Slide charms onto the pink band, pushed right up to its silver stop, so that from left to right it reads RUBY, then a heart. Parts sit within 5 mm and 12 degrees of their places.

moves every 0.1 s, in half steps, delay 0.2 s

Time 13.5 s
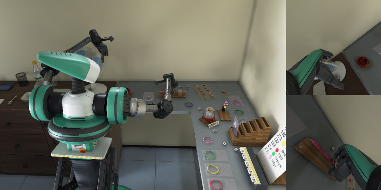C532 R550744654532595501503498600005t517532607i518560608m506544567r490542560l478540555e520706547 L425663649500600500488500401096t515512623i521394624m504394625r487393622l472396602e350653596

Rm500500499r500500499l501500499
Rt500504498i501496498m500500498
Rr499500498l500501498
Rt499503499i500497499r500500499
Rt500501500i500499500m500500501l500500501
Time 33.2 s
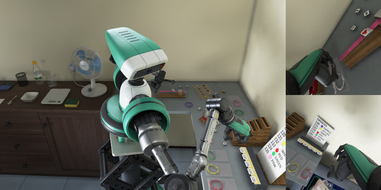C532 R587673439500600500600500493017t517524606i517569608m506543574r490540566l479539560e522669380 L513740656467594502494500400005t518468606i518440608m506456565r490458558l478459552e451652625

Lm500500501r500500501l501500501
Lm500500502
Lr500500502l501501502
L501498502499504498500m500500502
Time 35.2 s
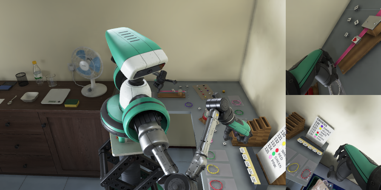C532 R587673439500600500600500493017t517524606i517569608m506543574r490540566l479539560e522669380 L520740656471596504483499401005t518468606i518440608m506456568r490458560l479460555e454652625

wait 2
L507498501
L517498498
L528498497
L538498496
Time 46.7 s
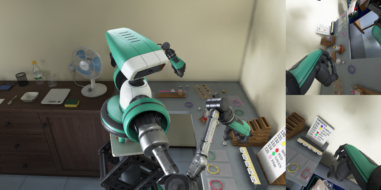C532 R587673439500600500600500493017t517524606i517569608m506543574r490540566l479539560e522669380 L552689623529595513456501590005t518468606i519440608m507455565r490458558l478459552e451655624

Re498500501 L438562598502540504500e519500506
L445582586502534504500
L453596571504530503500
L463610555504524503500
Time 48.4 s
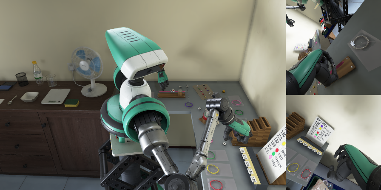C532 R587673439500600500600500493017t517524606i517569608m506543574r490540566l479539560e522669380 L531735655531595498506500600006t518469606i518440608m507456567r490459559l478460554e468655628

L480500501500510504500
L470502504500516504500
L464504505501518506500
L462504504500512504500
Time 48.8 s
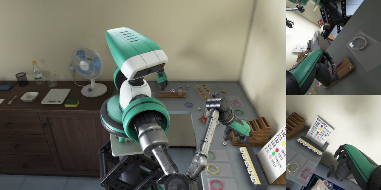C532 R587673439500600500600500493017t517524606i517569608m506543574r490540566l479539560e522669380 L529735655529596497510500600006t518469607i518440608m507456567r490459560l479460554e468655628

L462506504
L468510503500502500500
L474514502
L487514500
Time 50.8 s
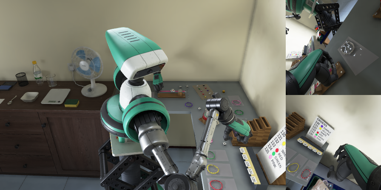C532 R587673439500600500600500493017t517524606i517569608m506543574r490540566l479539560e522669380 L521740656527596495519500598006t518469607i518440608m507456567r490459560l479460554e468656628

L506498499500500496500
L513498498501502493500
L521498498500502491500
L532500497501502493500
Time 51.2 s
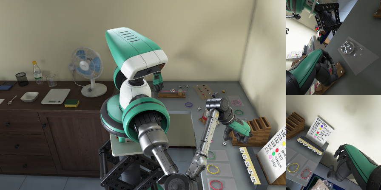C532 R587673439500600500600500493017t517524606i517569608m506543574r490540566l479539560e522669380 L522740656528596495519500598006t518469607i518440608m507456567r490459560l479460554e468656628

L543498496
L549498495501500497500
L551500495
L551500495
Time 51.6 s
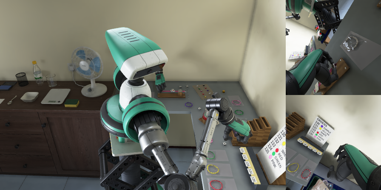C532 R587673439500600500600500493017t517524606i517569608m506543574r490540566l479539560e522669380 L528740655532595495520499598006t518468607i518440608m507456567r490459560l479460554e471656628

L545500495
L535500498
L524500499
L517500498
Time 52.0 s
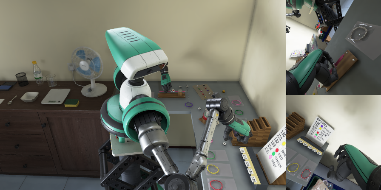C532 R587673439500600500600500493017t517524606i517569608m506543574r490540566l479539560e522669380 L539740654533594495520499598005t518468607i518440608m507456567r490459560l479460554e479657628

L510500497
L506500499
hold
hold
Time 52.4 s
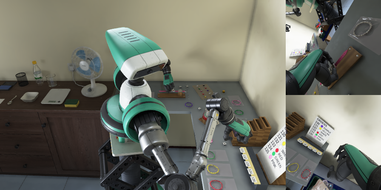C532 R587673439500600500600500493017t517524606i517569608m506543574r490540566l479539560e522669380 L543740654533594495520498598005t518468607i518440608m507456567r490459560l479460554e483658628

hold
Li500502499
Li500501500
Lt500501500i500499500
Lt500502500i500498500
Lt500503501i500497500
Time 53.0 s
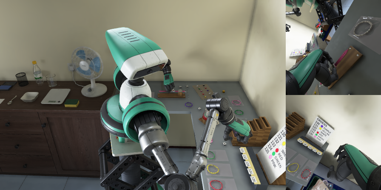C532 R587673439500600500600500493017t517524606i517569608m506543574r490540566l479539560e522669380 L543740654533594495520498598005t518468607i518440608m507456567r490459560l479460554e483658628

Lt500504501i500497500
Lt499506500i499493500m500500503r500500502l500500502
Lt499504500m500500505r500502503l500501503
Lt499502499m500500505r500502503l500502503
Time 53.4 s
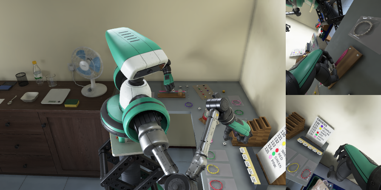C532 R587673439500600500600500493017t517524606i517569608m506543574r490540566l479539560e522669380 L543740654533594495520498598011t518472608i518437608m507456567r490459560l479460554e483658628

Lm500500504r500501503l500501503
L502490499
L502476499r500500502
L505466506501490502500m500500501r500500502l500500501
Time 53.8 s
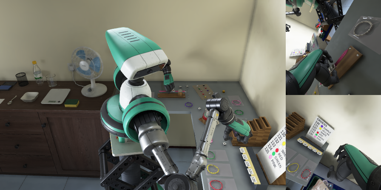C532 R587673439500600500600500493017t517524606i517569608m506543574r490540566l479539560e522669380 L543740654533594495520498598017t517475607i517431608m507457573r490460564l479461558e483658628

L513464513500470504500
L521470521499452507500
L526480521499442507500
L523490520499438507500
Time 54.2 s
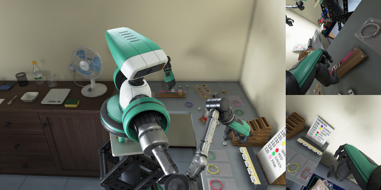C532 R587673439500600500600500493017t517524606i517569608m506543574r490540566l479539560e522669380 L545733656531595499506499600017t517475606i517431608m507457574r490460566l478461559e480656628

L520494517499436507500
L517496516496434506500
L516498514496434506500
L515498513496434506500
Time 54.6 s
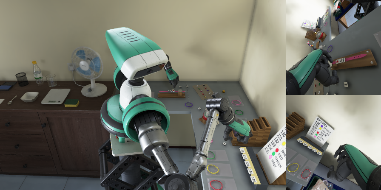C532 R587673439500600500600500493017t517524606i517569608m506543574r490540566l479539560e522669380 L550731660523597511461499592017t517475606i517431608m507457574r490460566l478461559e475655628

L515498513496434504500
L515498513493434504500
L515500513493434504500
L514500511493436504500
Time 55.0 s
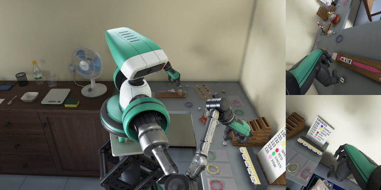C532 R587673439500600500600500493017t517524606i517569608m506543574r490540566l479539560e522669380 L553731663512598515423499563017t517475606i517431608m507457574r490460566l478461559e468654628

L513500512494438501500
L513500512494440501500
L513500512493444499500
L513502512493446499500
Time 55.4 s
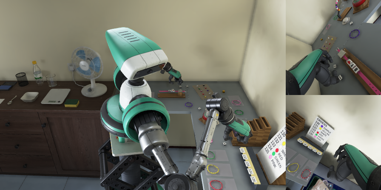C532 R587673439500600500600500493017t517524606i517569608m506543574r490540566l479539560e522669380 L555731666503599513402500522017t517475606i517431608m507457574r490460566l478461559e464654628

L511504513493448499500
L511504513495450498500
L511504513495452498500
L513506512495454498500
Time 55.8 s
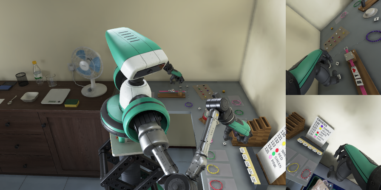C532 R587673439500600500600500493017t517524606i517569608m506543574r490540566l479539560e522669380 L557732669498600508401500483017t517475606i517431608m507457574r490460566l478461559e464654628

L513510513495454498500
L513514513496454496500
L512518514496454496500
L508524512496460497500
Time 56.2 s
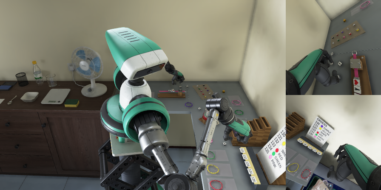C532 R587673439500600500600500493017t517524606i517569608m506543574r490540566l479539560e522669380 L560734671498600503413500452017t517475606i517431608m507457574r490460566l478461559e466654628

L507528510496468497500
L504528504499480498500
L501524502500490500500
L500518500
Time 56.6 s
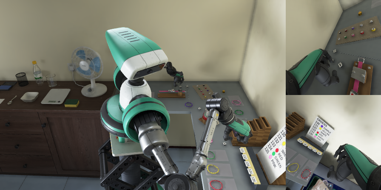C532 R587673439500600500600500493017t517524606i517569608m506543574r490540566l479539560e522669380 L562739673500600500428500430017t517475606i517431608m507457574r490460566l478461559e471656628

hold
hold
hold
L504500500
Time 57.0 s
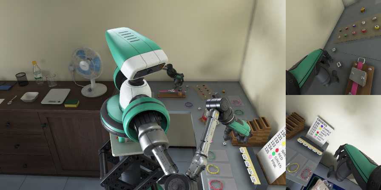C532 R587673439500600500600500493017t517524606i517569608m506543574r490540566l479539560e522669380 L562742673500600500430500429017t517475606i517431608m507457574r490460566l478461559e474657628

L511504499
L514508497
L515510499
L513514498
L511520499
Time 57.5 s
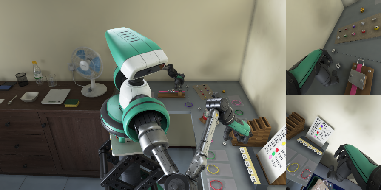C532 R587673439500600500600500493017t517524606i517569608m506543574r490540566l479539560e522669380 L564743673500600500430500429017t517475606i517431608m507457574r490460566l478461559e475657628

L506522499
L502522499
L500520500
L500516500
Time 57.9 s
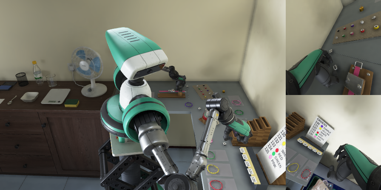C532 R587673439500600500600500493017t517524606i517569608m506543574r490540566l479539560e522669380 L566747673500600500430500429017t517475606i517431608m507457574r490460566l478461559e479659628

L500510500
L500506500
hold
hold
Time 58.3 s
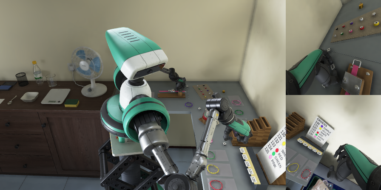C532 R587673439500600500600500493017t517524606i517569608m506543574r490540566l479539560e522669380 L566750673500600500430500428017t517475606i517431608m507457574r490460566l478461559e481660628

L500500500
hold
Lt500497500i500503500
Lt501495500i501505500
Li501505500
Li501505500
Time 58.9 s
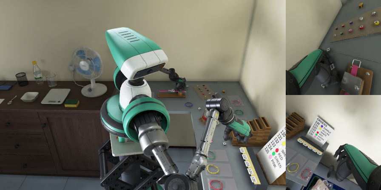C532 R587673439500600500600500493017t517524606i517569608m506543574r490540566l479539560e522669380 L566751673500600500430500428015t517474606i517433608m507457574r490460566l478461559e481660628

Lt500498500i500505500
Li500505500
Lt500498500i500505500
Lt500501499i500501499
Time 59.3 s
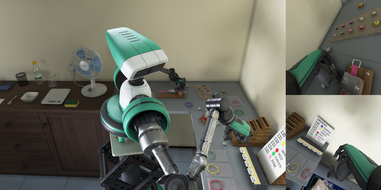C532 R587673439500600500600500493017t517524606i517569608m506543574r490540566l479539560e522669380 L566751673500600500430500428007t517470607i518439608m507457574r490460566l478461559e481660628

Lt500498498i500502498m500500498r500499499l501499499
Lt501497498i501503498m500500497r500500497l501499497
L498496501t501496499m500500497
L498482501i501504498m500500497r500500497
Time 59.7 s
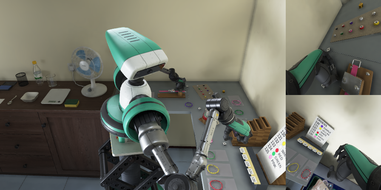C532 R587673439500600500600500493017t517524606i517569608m506543574r490540566l479539560e522669380 L566751673500600500430500428006t517469606i518440608m507457573r490460565l479461559e481660628

L496464497m500500497r500500497l500500498
L479444490500494500500m500500497l500500498
L456434484500486500500t499498499m500500497r500500497l500500498
L428444476500472500500m500500497l500499498
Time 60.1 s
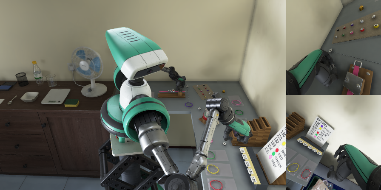C532 R587673439500600500600500493017t517524606i517569608m506543574r490540566l479539560e522669380 L566746673500600500430500428005t518468606i518440608m507457569r491460562l479460556e479659628

L405462467500460500500
L389482462500446500500m500499498r499499498l500499498
L381494459498438501500e422484483
L384500460498442501500
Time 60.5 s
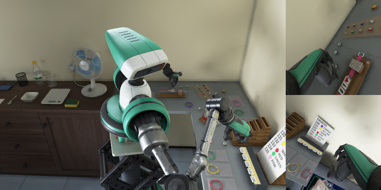C532 R587673439500600500600500493017t517524606i517569608m506543574r490540566l479539560e522669380 L549735667500600501449501414005t518468606i518440608m507456566r491460559l479459553e463653627

L391504461498452501500m500500499r500498499
L405516467498466501500
L427524474498480501500
L457530486499490503500
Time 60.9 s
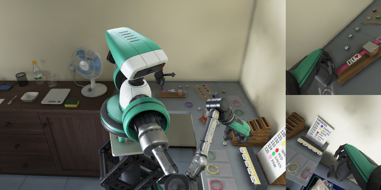C532 R587673439500600500600500493017t517524606i517569608m506543574r490540566l479539560e522669380 L526736659501600501485501401005t518468606i518440608m507456565r490458557l478459552e447649623

L481526494
L495516498
hold
L500500500
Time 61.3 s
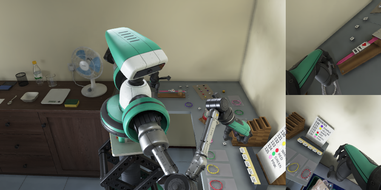C532 R587673439500600500600500493017t517524606i517569608m506543574r490540566l479539560e522669380 L518741656500600501491501400005t518468606i518440608m507456564r490458557l478459552e443648621

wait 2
L503496501501500502500
L507494501503500505500
L509494500
L506498499
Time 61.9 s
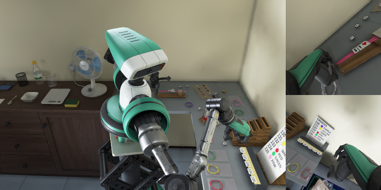C532 R587673439500600500600500493017t517524606i517569608m506543574r490540566l479539560e522669380 L518741657499600501491501400005t518468606i518440608m507456564r490458557l478459552e444648621

L504500500
L504500500
L504500500
L504500500
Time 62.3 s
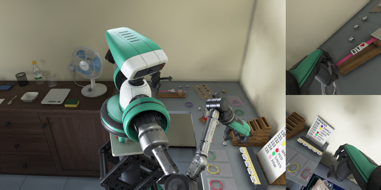C532 R587673439500600500600500493017t517524606i517569608m506543574r490540566l479539560e522669380 L519741656498600502491501400005t518468606i518440608m507456564r490458557l478459552e445648622

L504500500
hold
L504500498
L504500498
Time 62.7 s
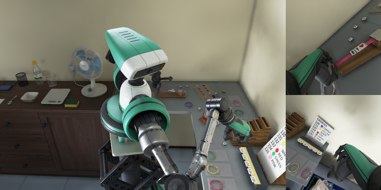C532 R587673439500600500600500493017t517524606i517569608m506543574r490540566l479539560e522669380 L520741656498600502491501400005t518468606i518440608m507456564r490458557l478459552e446649623

hold
hold
L507498501
L515498499
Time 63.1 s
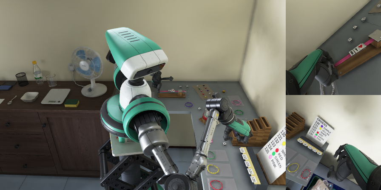C532 R587673439500600500600500493017t517524606i517569608m506543574r490540566l479539560e522669380 L521741656498600502491501400005t518468606i518440608m507456564r490458557l478459552e447649623

L528500497
L538500496
L547498496
L549498495
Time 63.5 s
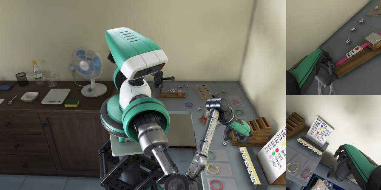C532 R587673439500600500600500493017t517524606i517569608m506543574r490540566l479539560e522669380 L525741656498600501491501400005t518468606i518440608m507456564r490458557l478459552e449650624

L547500496
L538500496
L528500497
L519498497
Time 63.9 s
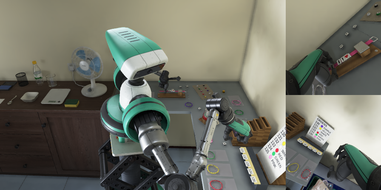C532 R587673439500600500600500493017t517524606i517569608m506543574r490540566l479539560e522669380 L535741655497600501491501400005t518468606i518440608m507456564r490458557l478459552e457652626

L511498499
L506500499
L503500501
hold
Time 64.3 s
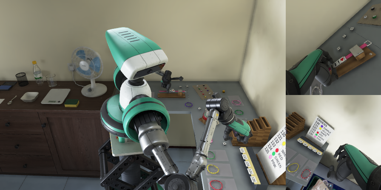C532 R587673439500600500600500493017t517524606i517569608m506543574r490540566l479539560e522669380 L539741655498600501491501400005t517468606i518440608m507456564r490458557l478459552e461653627

hold
Lt501499499i500504499
L500500500501502502500i500501500
Lt500501500i500499500
L502500499500500500500t500502500
Lt500503500i500498499
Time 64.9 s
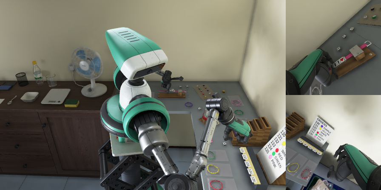C532 R587673439500600500600500493017t517524606i517569608m506543574r490540566l479539560e522669380 L539741655497600502491501400005t518468606i518440608m507456564r490458557l478459552e461653627

Lt500503500i500498499
Lt499505500i499494500m500500502r500501501l500500501
Li499493500m500501505r500500502
Lt500503500i499495500m500501507r500503504l501503503
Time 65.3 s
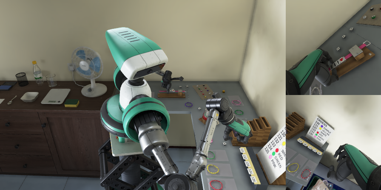C532 R587673439500600500600500493017t517524606i517569608m506543574r490540566l479539560e522669380 L539741655497600502491501400009t517471606i518437608m507456564r490458557l478459552e462653627

Lm500500506r500501506l501502505
L498496501m500500505
L500482500r500500504
L502466495500502500500l500500502
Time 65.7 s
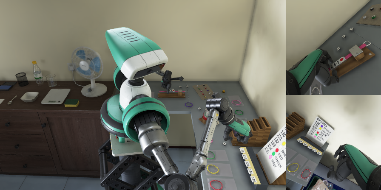C532 R587673439500600500600500493017t517524606i517569608m506543574r490540566l479539560e522669380 L539741655497600502491501400016t517475606i517431608m507457571r490460561l479461555e462653627

L509448469500508500500r500500502
L517442440501516502500
L525454411499526503500
L532474390500534504500
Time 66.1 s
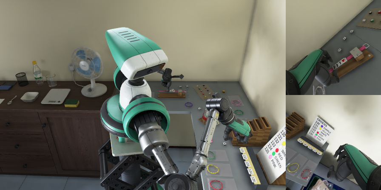C532 R587673439500600500600500493017t517524606i517569608m506543574r490540566l479539560e522669380 L540734652497600502488501401016t517475606i517431608m507457574r490460565l479461559e459652627

L533490378500542504500
L535498377500548504500
L534500380500554504500
L534500385502560504500
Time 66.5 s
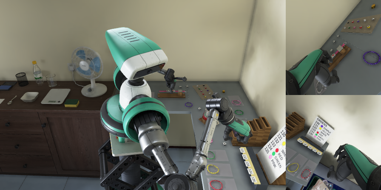C532 R587673439500600500600500493017t517524606i517569608m506543574r490540566l479539560e522669380 L546727631495600504465502406016t517475606i517431608m507457574r490459566l479461559e460652627

L532500394503564505500
L532500403503566505500
L531500411504566503500
L532500417504566503500
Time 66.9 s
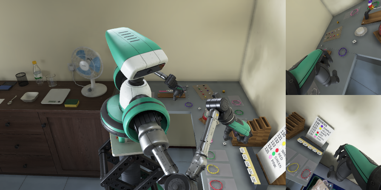C532 R587673439500600500600500493017t517524606i517569608m506543574r490540566l479539560e522669380 L553727607494599508429502429016t517475606i517431608m507457574r490459566l479461559e468654628

L532500421504566503500e532504502
L533500423503568501500e535500498
L536498424504568500500
L535500427504566500500
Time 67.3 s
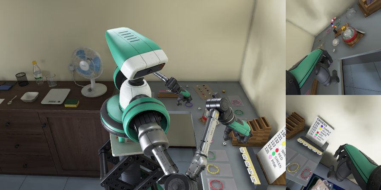C532 R587673439500600500600500493017t517524606i517569608m506543574r490540566l479539560e522669380 L559728589496599514404501471016t517475606i517431608m507457574r490459566l479461559e474657628

L537500428504566500500
L540500428504566498500
L544500427504566496500
L547500425504566496500
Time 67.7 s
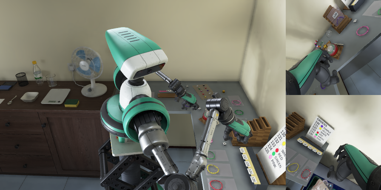C532 R587673439500600500600500493017t517524606i517569608m506543574r490540566l479539560e522669380 L567728573504598519402500520016t517475606i517431608m507457574r490459566l479461559e484657628

L552498420504566496500e577494479
L557498418503564496500
L566498413503562496500
L572502408503560496500
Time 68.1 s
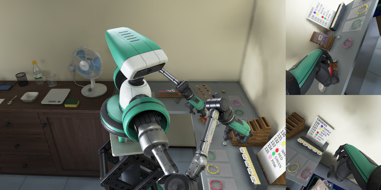C532 R587673439500600500600500493017t517524606i517569608m506543574r490540566l479539560e522669380 L578728556515597518423500564016t517475606i517431608m507457574r490459566l479461559e498658624

L575504404502552495500
L573508405502544495500
L568518412500536496500e580516424
L560530423500528496500e564524427
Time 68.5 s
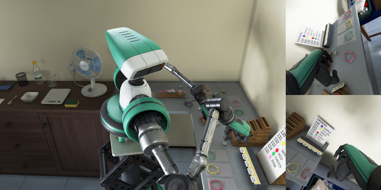C532 R587673439500600500600500493017t517524606i517569608m506543574r490540566l479539560e522669380 L593728537524596512457500590016t517475606i517431608m507457574r490459566l479461559e519657613

L544544444501520497500e544534440
L526554467501514497500e525540456
L512548487499508498500e510532475
L504532498
